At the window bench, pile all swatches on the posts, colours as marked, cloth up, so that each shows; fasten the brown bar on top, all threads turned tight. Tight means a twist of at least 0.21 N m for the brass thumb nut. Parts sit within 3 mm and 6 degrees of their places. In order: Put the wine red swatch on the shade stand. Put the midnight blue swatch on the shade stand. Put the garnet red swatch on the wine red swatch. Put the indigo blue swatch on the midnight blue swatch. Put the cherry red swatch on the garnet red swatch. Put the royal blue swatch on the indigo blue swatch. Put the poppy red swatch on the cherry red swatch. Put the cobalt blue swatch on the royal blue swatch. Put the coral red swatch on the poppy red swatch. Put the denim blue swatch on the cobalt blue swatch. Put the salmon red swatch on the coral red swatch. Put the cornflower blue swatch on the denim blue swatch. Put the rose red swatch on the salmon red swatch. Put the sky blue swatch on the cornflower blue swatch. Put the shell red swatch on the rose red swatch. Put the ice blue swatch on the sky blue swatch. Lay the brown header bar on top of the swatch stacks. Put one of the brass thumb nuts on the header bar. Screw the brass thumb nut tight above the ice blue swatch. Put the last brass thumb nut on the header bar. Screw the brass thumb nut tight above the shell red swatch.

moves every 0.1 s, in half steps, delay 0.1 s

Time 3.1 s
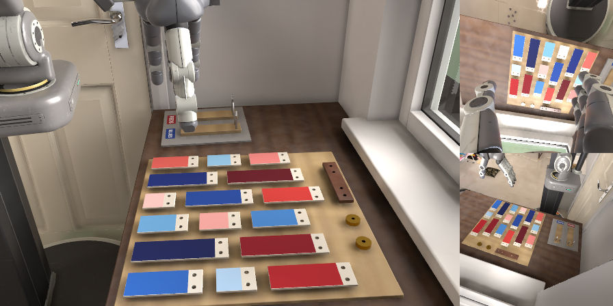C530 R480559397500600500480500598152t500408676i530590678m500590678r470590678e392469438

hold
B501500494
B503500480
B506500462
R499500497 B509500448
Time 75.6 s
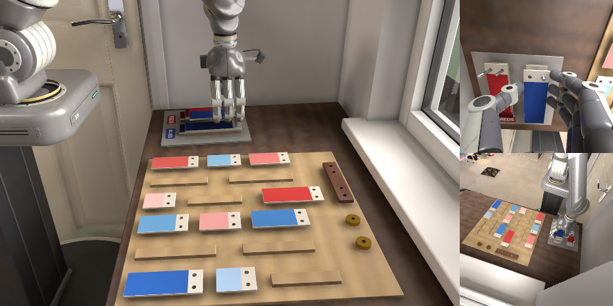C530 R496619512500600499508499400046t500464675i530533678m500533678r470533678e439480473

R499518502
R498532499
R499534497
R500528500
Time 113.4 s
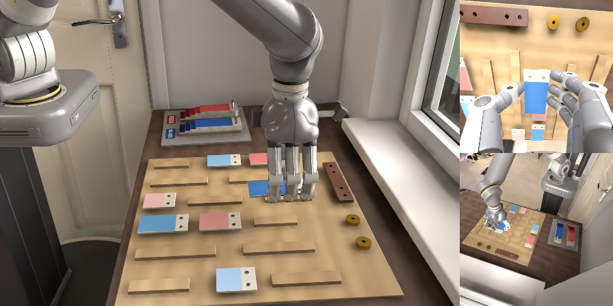C530 R524613419501600498504498400047t500464676i530534678m500534678r470534678e442492434

R469490598i500497500
R470498601e482474536
R470500601
R469500598502498501500
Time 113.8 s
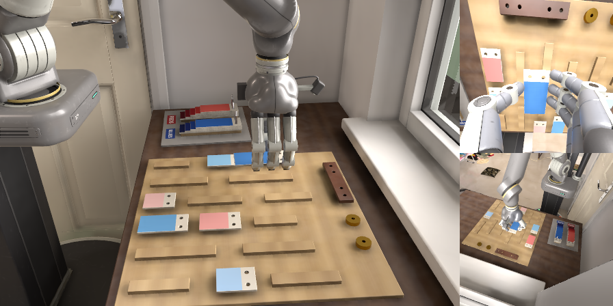C530 R517610440500600498505498400046t500464676i530534678m500534678r470534678e437485443

R470498601
R470498601
R470500601500498500500
R471500599
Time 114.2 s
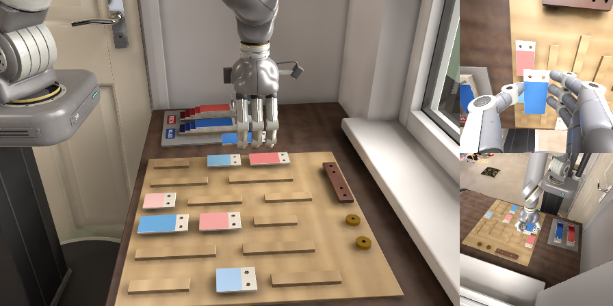C530 R511610460500600499506499400046t500464676i530533678m500534678r470534678e434480452

R468500600e494490530
R470498601502498501500
R471500599
R470500601
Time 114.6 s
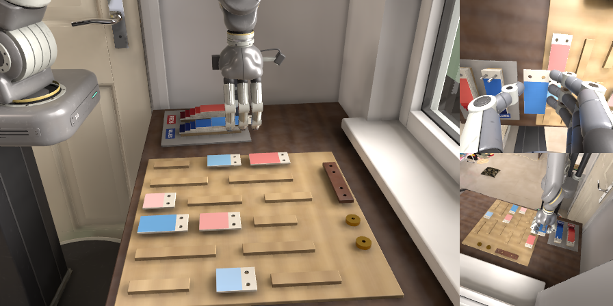C530 R504610485500600499508499400046t500464676i530533678m500534678r470534678e433478460

R470498601
R469500598
R475508581
R484518555
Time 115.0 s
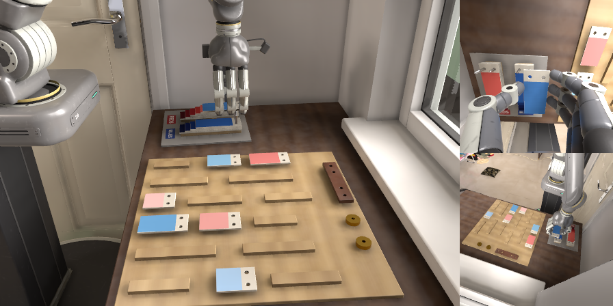C530 R498610507500600499508499400046t500464676i530533678m500534678r470534678e433477469

R491518527
R496510509
hold
hold
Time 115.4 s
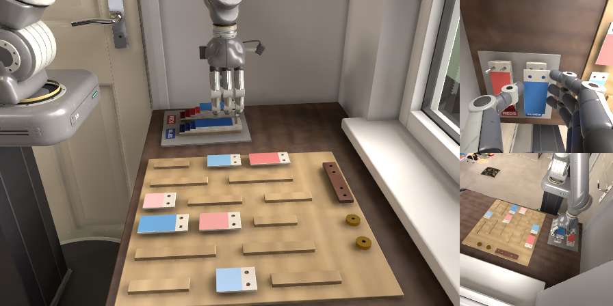C530 R496613512500600499508499400046t500464676i530533678m500534678r470534678e435478472

hold
R500508500501498498500
R500516500e512506495
R500514500
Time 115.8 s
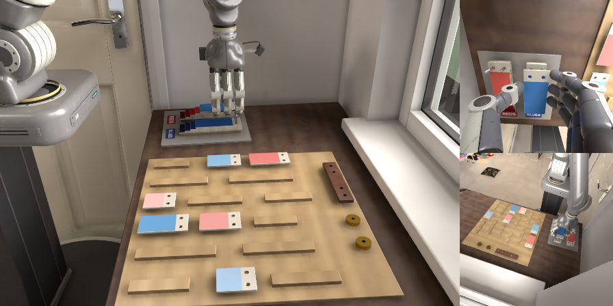C530 R496614512500600499508499400046t500464676i530533678m500534678r470534678e435478472

hold
R500500500
hold
R503502499
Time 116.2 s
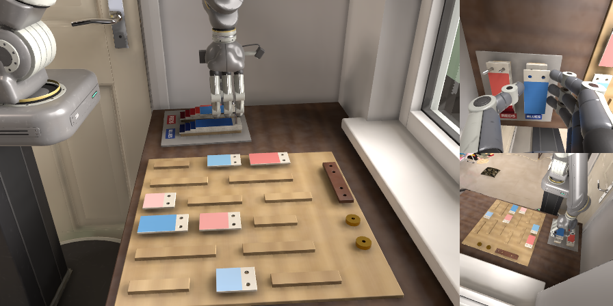C530 R496616512500600500508500400046t500464676i530533678m500534678r470534678e437479471

R502502501
R499512502
R498520499
R498514499
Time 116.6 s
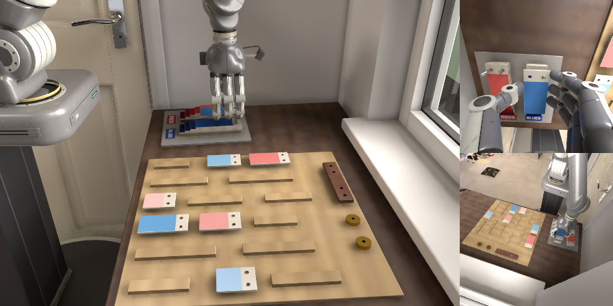C530 R496618512500600499508499400046t500464676i530533678m500534678r470534678e438479472

R500504500
hold
R501502498
hold
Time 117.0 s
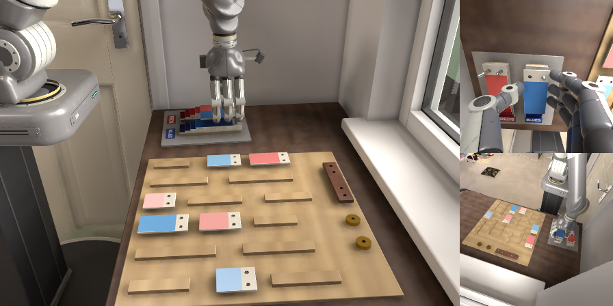C530 R496619512500600500508500400046t500464676i530533678m500534678r470534678e439480472

R499502502
R499512502
R500524500
R501526498
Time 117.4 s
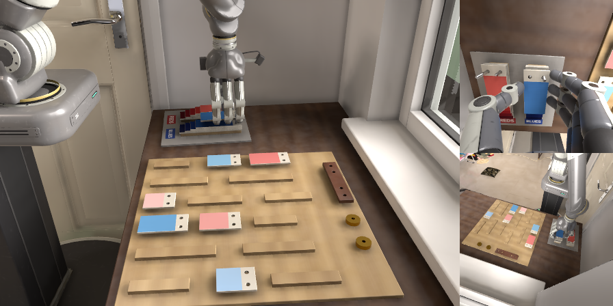C530 R496620512500600499508499400046t500464676i530533678m500534678r470534678e440481472

R500520500
R500510500
hold
R498500499
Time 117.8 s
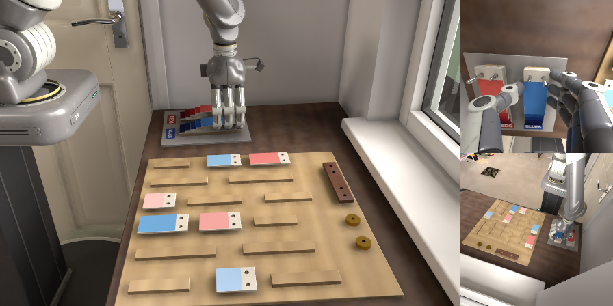C530 R496625512500600500508500400046t500464676i530533678m500534678r470534678e442483473

hold
Rt500503500m500498500r500498500
Rt500501500i500499500m500499500r500499500
Rt500499500i500501500m500501500r500501500
Rt500498500i500502500m500502500r500502500
Ri500503500m500503500r500503500
Ri500502500m500502500r500502500
R500496500i500502500r500502500
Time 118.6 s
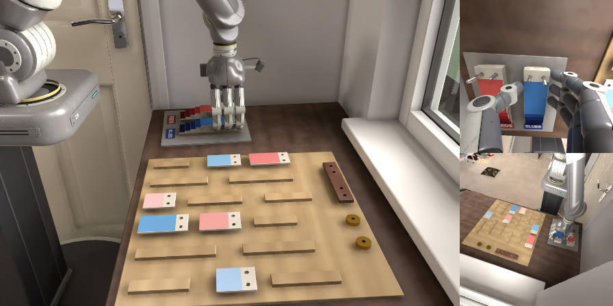C530 R496625512500600500508500400051t500462676i530536678m500536678r470536678e442482473

R500478500r500501500
R502454496
R510432485
R521428468t500499500
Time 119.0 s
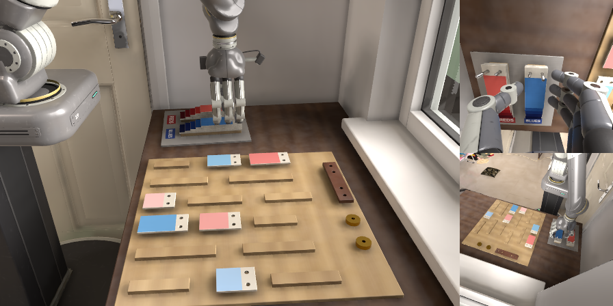C530 R496618512501600500509500400051t500462676i530537678m500536678r470537678e439480472

R538456441500502500500e486494471
R554490418499502502500e514510462
R562508408499502502500e528520462
R560510407499504502500
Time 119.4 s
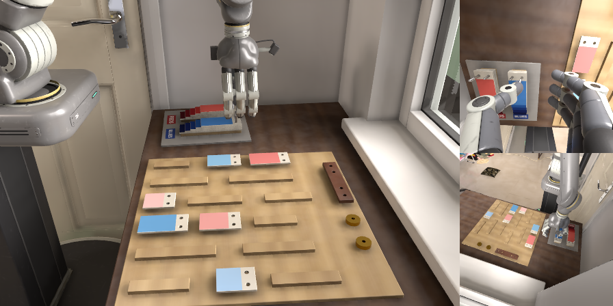C530 R506610497500600499507499400052t500461676i530537678m500536678r470537678e435478466

R557508408
R558512406500504500500
R554522413
R547534423498502499500
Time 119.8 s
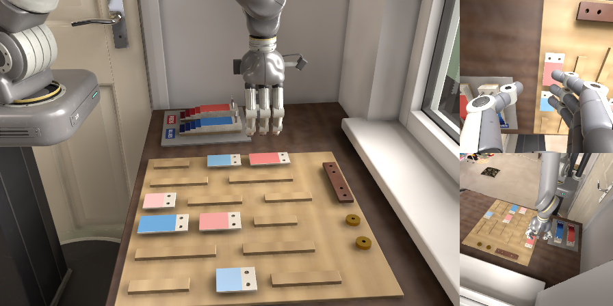C530 R518613477499600499505500400052t500461676i530537678m500536678r470537678e441483458

R530542453498502499500
R513546482e528524485
R501538498
R500528500
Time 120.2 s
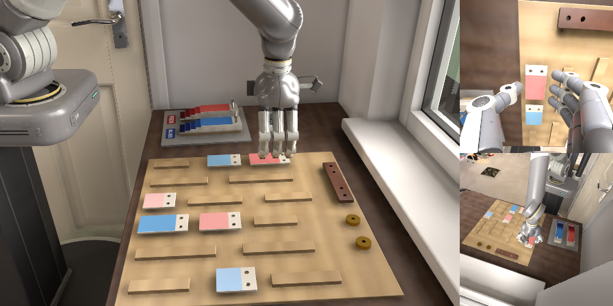C530 R524622468499600499504499400052t500461676i530537678m500536678r470537678e449490453

R499514502
R499504502
hold
hold
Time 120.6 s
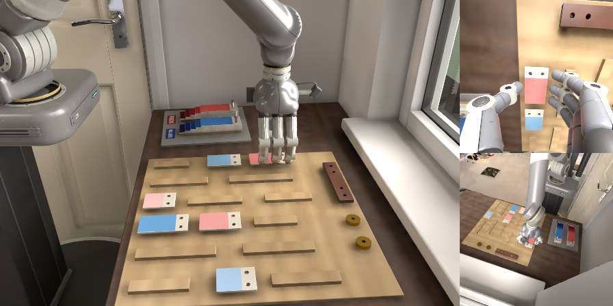C530 R524625468500600499504499400052t500461676i530537678m500536678r470537678e451492453

R500510500
R500520500
R500524500
R500520500
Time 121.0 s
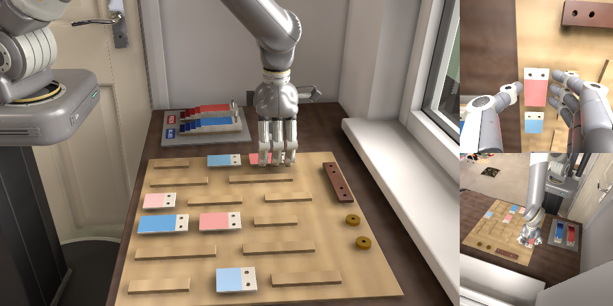C530 R524627468500600499504499400052t500461676i530537678m500536678r470537678e452492453

R500512500
hold
hold
Rt500501500i500499500r500499500
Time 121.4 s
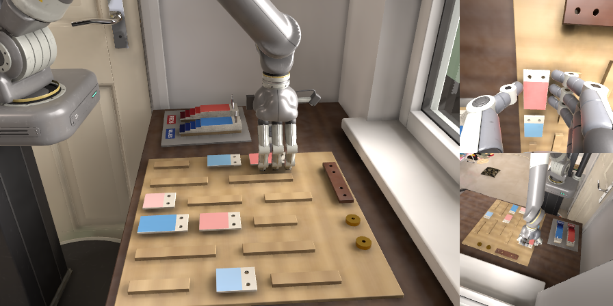C530 R524629468500600498504498400052t500461676i530537678m500536678r470537678e453494453

Rt500504500i500498500m500498500r500498500
Rt500505499r500497499
Rt500505499i500497500m500497500
Rr500497500
hold
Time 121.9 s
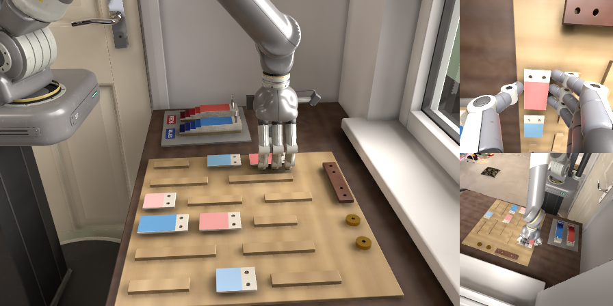C530 R524629468500600498504498400049t500463676i530537678m500535678r470535677e453493453

R500498500
R500488500
R499466502t500505499i500497499m500497499r500498499
R497438505r500497499
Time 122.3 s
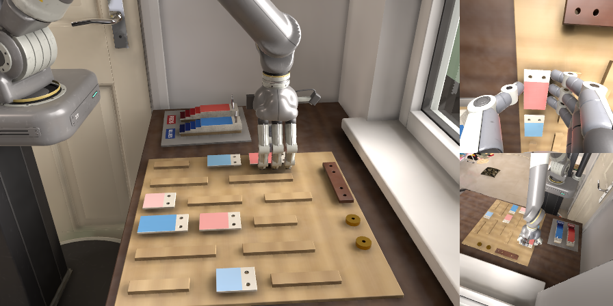C530 R524629468500600498504498400048t500463676i530535678m500534678r470534678e452493453

R488426523i500497500
R478428549500498500500i500498500m500498500r500498500
R468446573e464470527
R461472588
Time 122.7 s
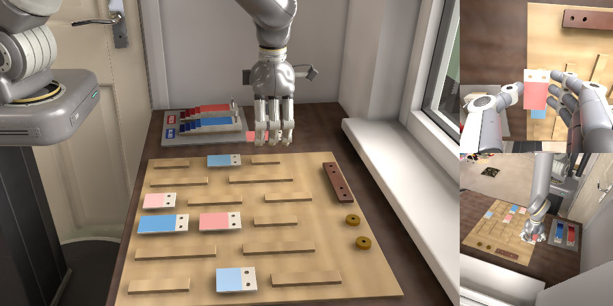C530 R521614474500600499504499400047t500464675i530534678m500534678r470533678e444485456

R457492595501498503500
R455498598
R457500599502498501500
R456500597
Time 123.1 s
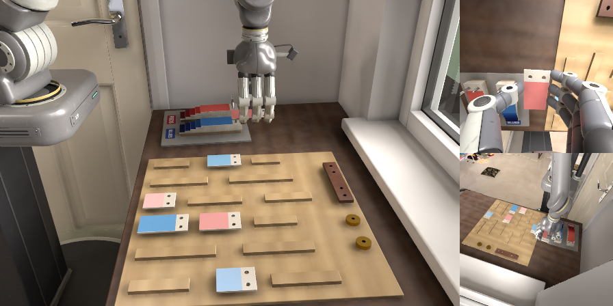C530 R512610494500600499505499400047t500464675i530534678m500534678r470534678e440481464

R456500597500498500500
R456498597e497498532
R456498597502498501500
R457500595502498501500
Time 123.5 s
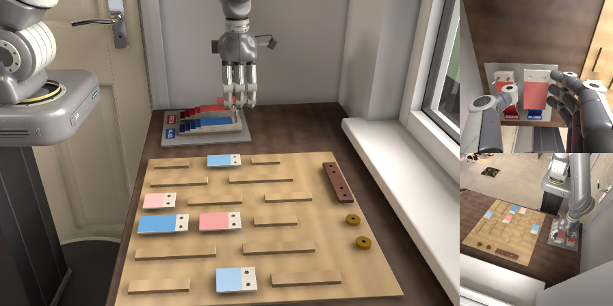C530 R504610513500600499507499400047t500464675i530534678m500534678r470534678e438480473

R464508581
R475518555
R487520527
R496510509
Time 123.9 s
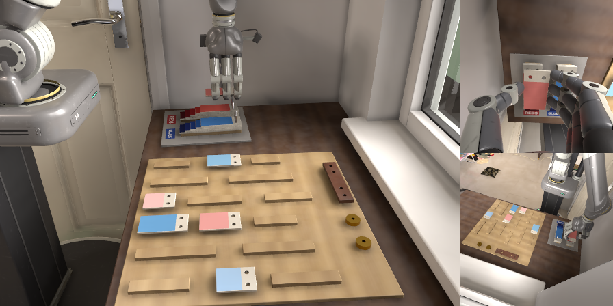C530 R495611532500600499508499400047t500464675i530534678m500534678r470534678e439481480

hold
R500498500
hold
R500504500500498500500
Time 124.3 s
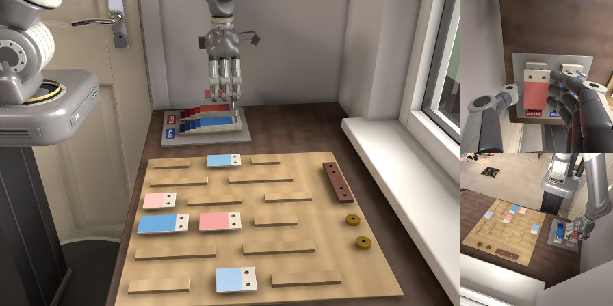C530 R494613535500600499508499400047t500464675i530534678m500534678r470534678e440482481

R500514500498494499500
R500516500
R499508502
hold
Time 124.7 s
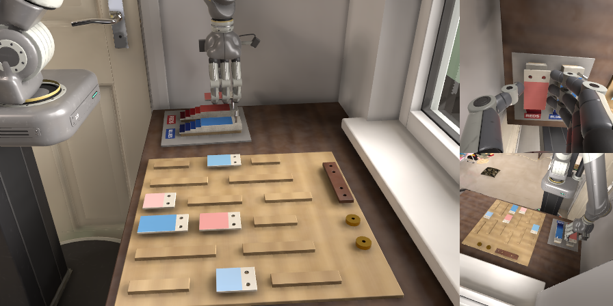C530 R494615535500600498510499401047t500464675i530534678m500534678r470534678e441483482

R500502500
hold
hold
R500506500
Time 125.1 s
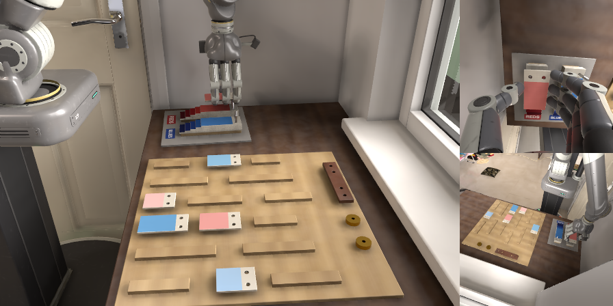C530 R494616535500600499510499401047t500464675i530534678m500534678r470534678e442483482

R500516500
R500518500
R498510499
hold
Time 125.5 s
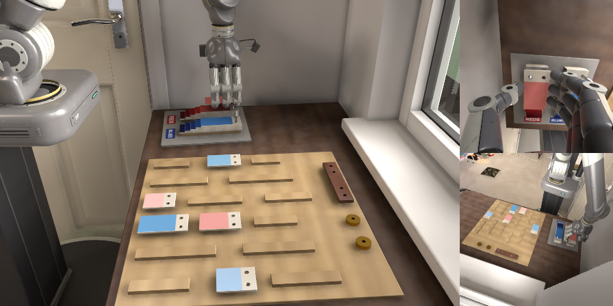C530 R494619535500600499510499401047t500464675i530534678m500534678r470534678e443484482

R501500498
R503500499
R502500501
R499506502
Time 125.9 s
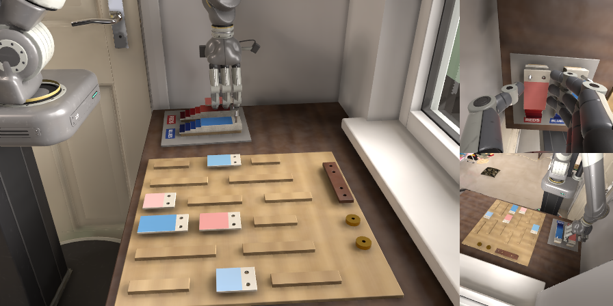C530 R494619535500600499510499401047t500464675i530534678m500534678r470534678e443484482

R500516500
R500522500
R498520499
R498512499
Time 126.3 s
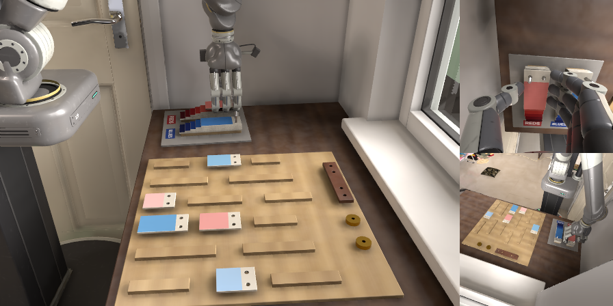C530 R494623535500600498510499401047t500464675i530534678m500534678r470534678e445485483

R500504500
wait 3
Rt500502500i500499500m500499500r500499500
Rt500501500i500499500m500499500r500499500
Rt500498500i500502500m500502500r500502500
hold
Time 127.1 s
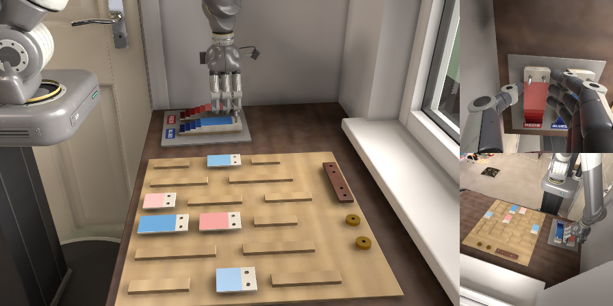C530 R494624535500600499510499401048t500463676i530535678m500534678r470534678e446486484

Ri500502500m500502500r500502500
hold
R500490500t500499500r500501500
R500470500r500501500
